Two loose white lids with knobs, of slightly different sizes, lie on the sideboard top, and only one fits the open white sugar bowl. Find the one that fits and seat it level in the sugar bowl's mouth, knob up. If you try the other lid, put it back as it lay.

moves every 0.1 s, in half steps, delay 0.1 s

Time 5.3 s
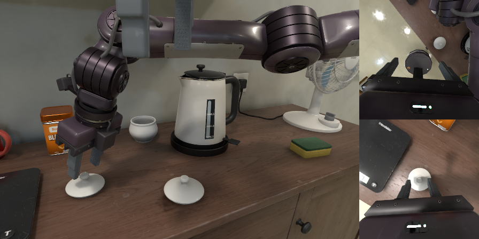C521 R452569346469594515544500590044e549501349 L496504309500600500532500595110e538431244

R502520500
R504510501
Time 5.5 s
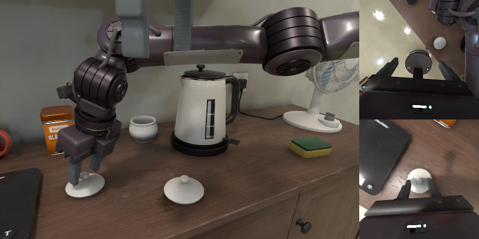C521 R452572346469594515544500590044e548501348 L496504309500600500532500595110e538431244

hold
hold
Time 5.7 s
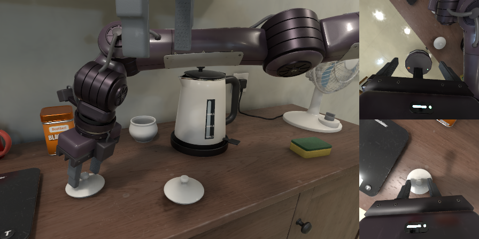C521 R452572346469594515544500590044e548501348 L496504309500600500532500595110e538431244

hold
hold
hold
R506496499
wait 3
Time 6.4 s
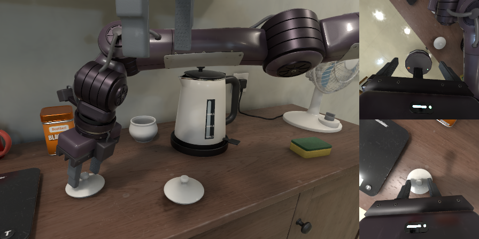C521 R452572346469594515544500590044e549501348 L496504309500600500532500595110e538431244

R506496499500500500460
R506496499500500500460
R506498499500500500460
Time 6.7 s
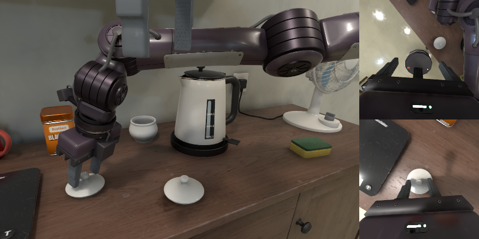C521 R452572346469594515544500590044e549501348 L496504309500600500532500595110e538431244

hold
hold
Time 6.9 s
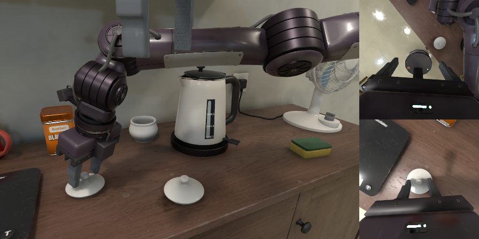C521 R452572346470594515544500590038e548501348 L496504309500600500532500595110e538431244

R506496499500500500469
hold
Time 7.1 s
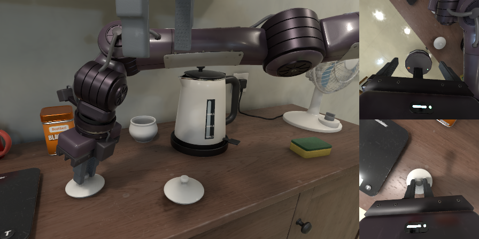C521 R452572346470594515544500590018e548501348 L496504309500600500532500595110e538431244

hold
R506490499
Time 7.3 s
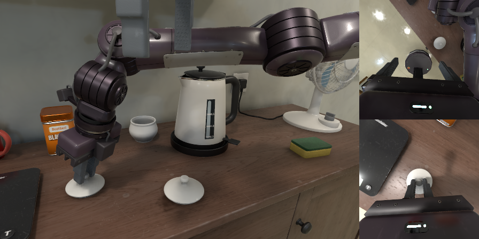C521 R452572346470594515544500590018e548501348 L496504309500600500532500595110e538431244

R506474499
R506454503
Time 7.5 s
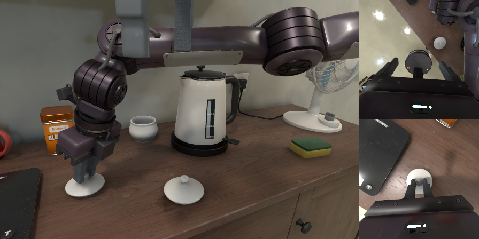C521 R452571346470594515544500590018e548501348 L496504309500600500532500595110e538431244

R509434509
R513422524500506500500
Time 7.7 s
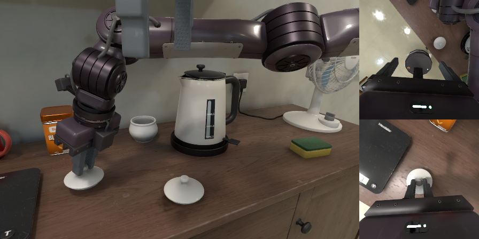C521 R452565346470594515544500590018e548499349 L496504309500600500532500595110e538431244

R520418543500516500500
R528428564500526500500
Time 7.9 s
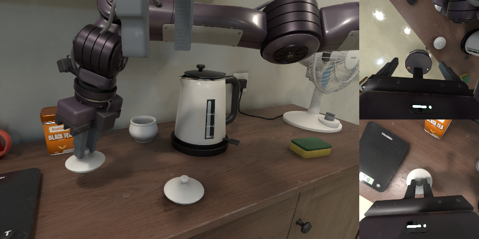C521 R453556350470594516547500588018e548496351 L496504309500600500532500595110e538431244

R535448581500532500500
R538470592500536500500
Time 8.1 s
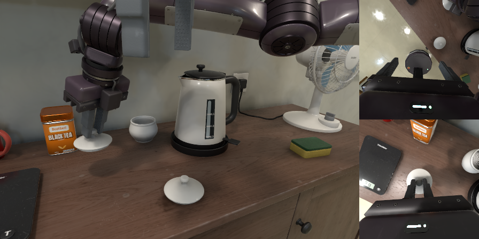C521 R457548360472594520559500581018e550492357 L496504309500600500532500595110e538431244

R536486594500536500500
R536494592500536500500
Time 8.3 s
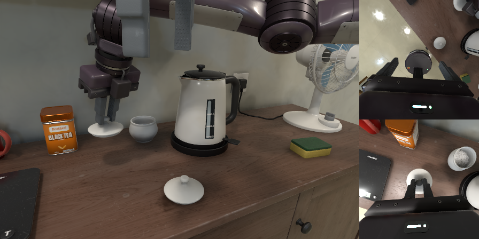C521 R460547368474594523568500574018e550492359 L496504309500600500532500595110e538431244

R538498592500536500500
R538498594500534500500e512502528
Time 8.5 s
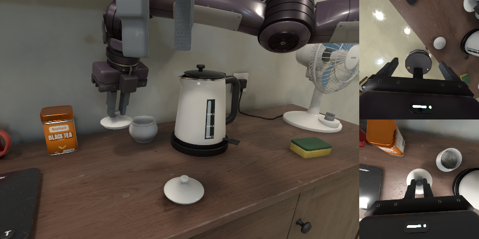C521 R464547381479594527579501561018e553491365 L496504309500600500532500595110e538431244

R540500596502532498500
R538502592500526498500
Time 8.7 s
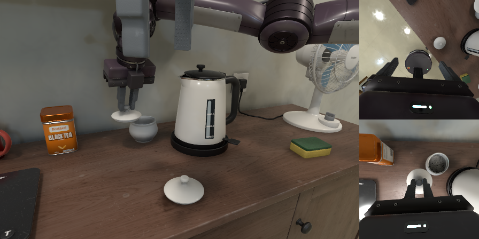C521 R468547392483594529586500551018e554492369 L496504309500600500532500595110e538431243

R533498583500516500500
R528496564
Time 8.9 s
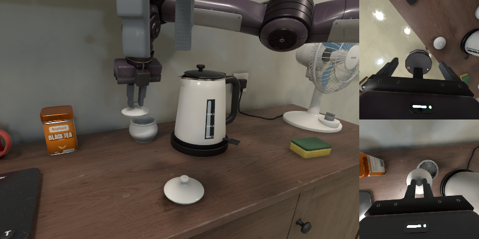C521 R472547401485594530589500545018e556491372 L496504309500600500532500595110e538431244

R520498543502502502500
R511498522
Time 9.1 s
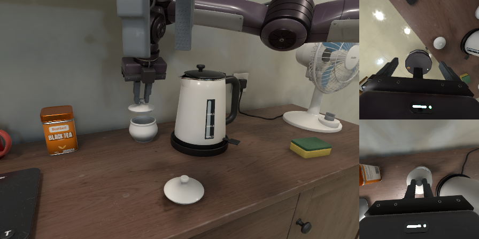C521 R474547407485594530590500544018e558491375 L496504309500600500532500595110e538431244

R505498505
R504496497
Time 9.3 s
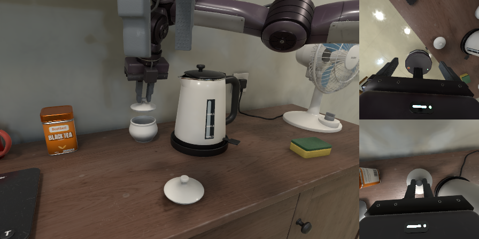C521 R474547408485594531590500544018e558492376 L496504309500600500532500595110e538431243

hold
hold
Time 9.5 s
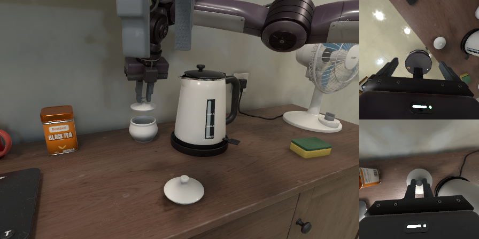C521 R474547408485594531590500544018e558492376 L496504309500600500532500595110e538431243

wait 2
R503498494
hold
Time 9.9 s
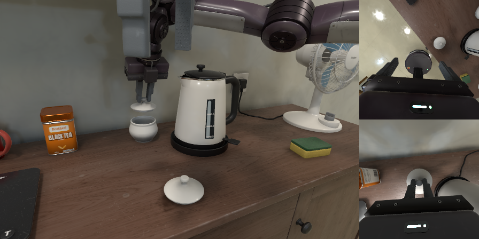C521 R474547408485594531590500544018e558492376 L496504309500600500532500595110e538431244

hold
hold
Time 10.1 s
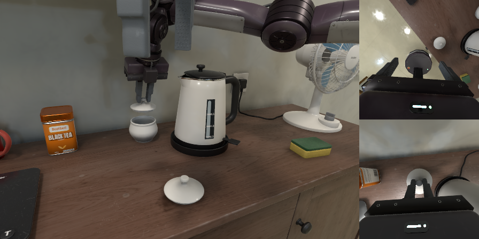C521 R474547408485594531590500544018e558492376 L496504309500600500532500595110e538431244

R504498497
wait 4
R505514495
R503528494
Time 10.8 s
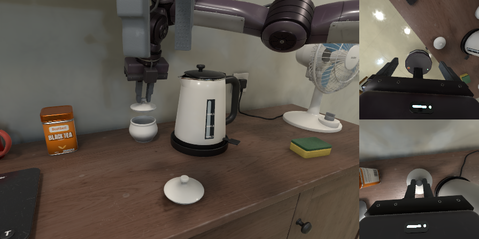C521 R474547408485594531590500544018e558493376 L496504309500600500532500595110e538431244

R503534496
R503528496
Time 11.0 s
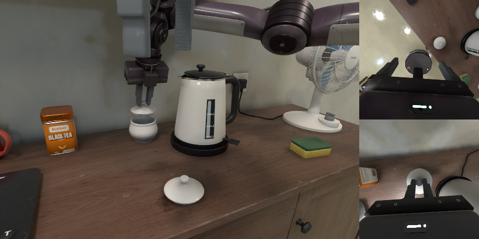C521 R474551408485594531590500544018e559495376 L496504309500600500532500595110e538431244

R504522497
R505514495
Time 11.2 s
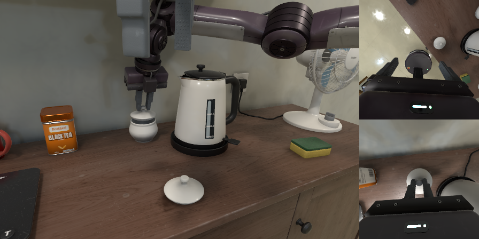C521 R474555408485594531590500544018e559497376 L496504309500600500532500595110e538431244

R505510495
R504510497
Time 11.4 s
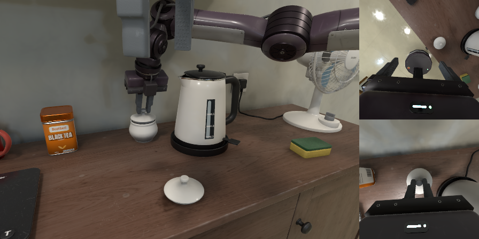C521 R474556408485594531590500544018e559497376 L496504309500600500532500595110e538431244

R503506496
hold
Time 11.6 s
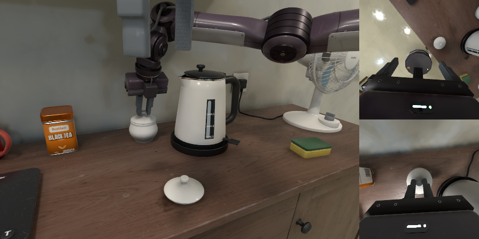C521 R474558408485594531590500544018e559498376 L496504309500600500532500595110e538431244

hold
R504500497500500500540
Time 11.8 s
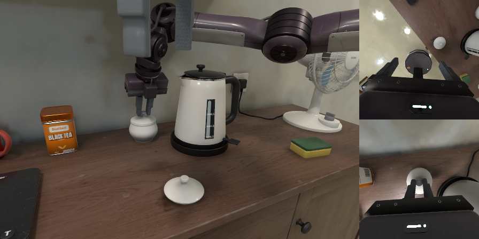C521 R474558408485594531590500544018e559498376 L496504309500600500532500595110e538431244

R504500497500500500540
R504500497500500500540
R504500497500500500540
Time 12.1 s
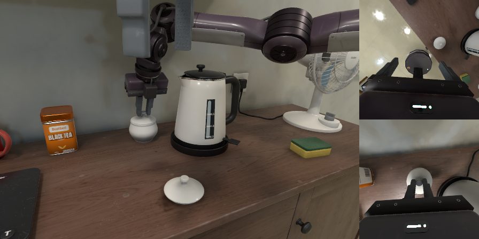C521 R474558408485594531590500544025e559498376 L496504309500600500532500595110e538431244

R503498496500500500537
hold
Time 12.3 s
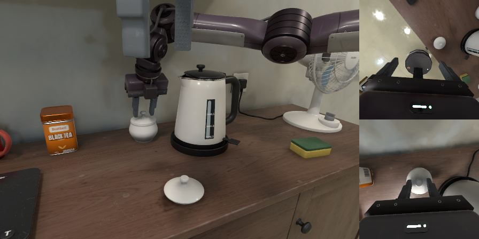C521 R474558408485594531590500544054e559498376 L496504309500600500532500595110e538431244

hold
hold
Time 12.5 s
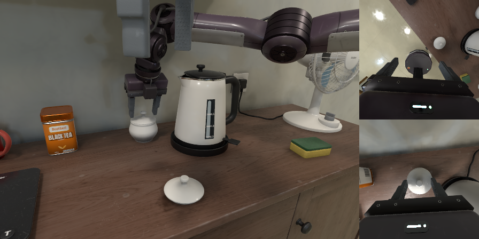C521 R474558408485594531590500544062e559498376 L496504309500600500532500595110e538431244

R505488495500500500523
R503474492
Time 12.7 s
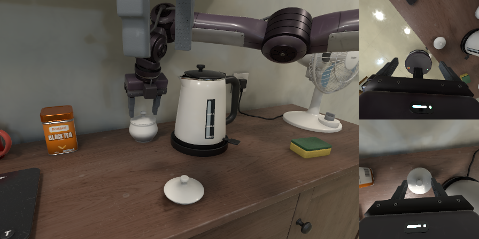C521 R474558408485594531590500544069e559498376 L496504309500600500532500595110e538431244

R497462477
R490456454
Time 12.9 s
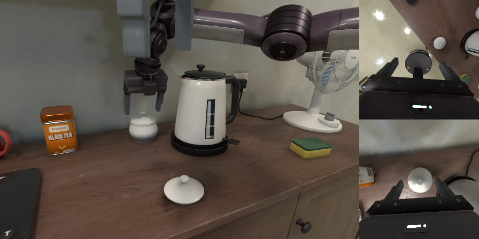C521 R473553406485594531590500544085e558495375 L496504309500600500532500595110e538431244

R484460435
R484474427
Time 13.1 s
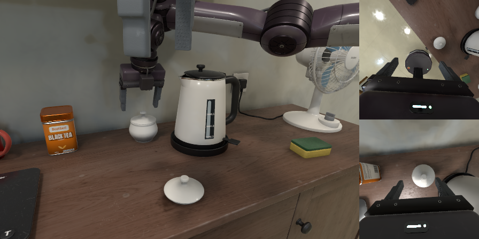C521 R471549399485594531590500544085e556493371 L496504309500600500532500595110e538431244

R486484438
R490490454
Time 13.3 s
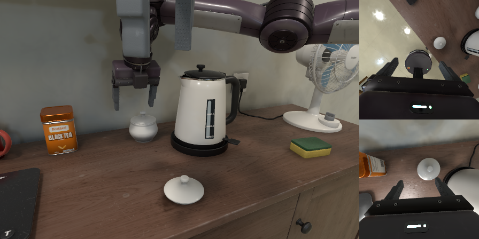C521 R469548393485594531590500544085e554492369 L496504309500600500532500595110e538431244

R498494473
R502498488
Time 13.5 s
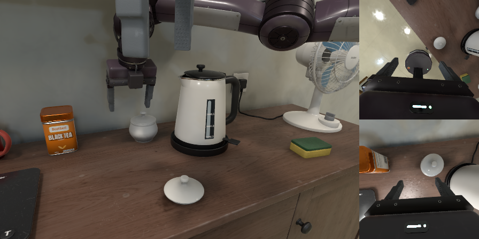C521 R467547390485594531590500544085e553491366 L496504309500600500532500595110e538431244

R504498497
hold
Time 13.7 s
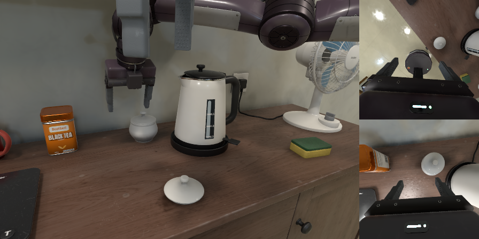C521 R467547389485594531590500544085e552490365 L496504309500600500532500595110e538431244

hold
hold
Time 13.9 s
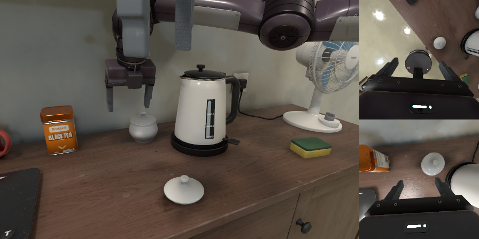C521 R467547389485594531590500544085e552490365 L496504309500600500532500595110e538431244

hold
hold
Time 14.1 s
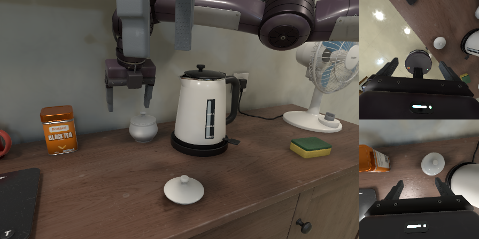C521 R467547389485594531590500544085e552490365 L496504309500600500532500595110e538431244

hold
hold
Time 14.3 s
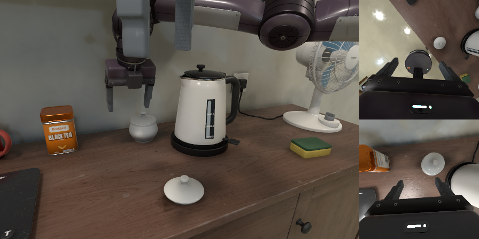C521 R467547389485594531590500544085e552490365 L496504309500600500532500595110e538431244

hold
hold
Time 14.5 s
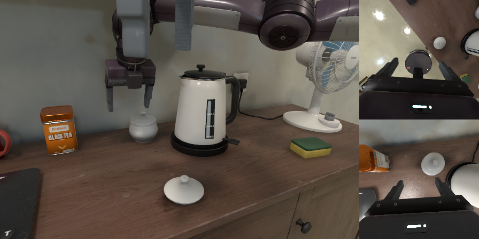C521 R467547389485594531590500544085e552490365 L496504309500600500532500595110e538431244

done
